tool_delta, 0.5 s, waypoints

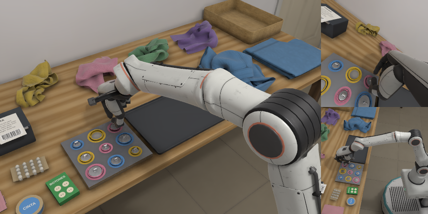R -146 712 756, 1 100 0, -50 1 87, 2, tips 24 50 154, 26 84 157, 9 62 103, -14 59 89, -31 56 80. Camera 1529, 1 65 76, 100 -2 0

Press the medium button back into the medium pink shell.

R501498524500500501499t500500500i500500500m500500503r500499505l500500505
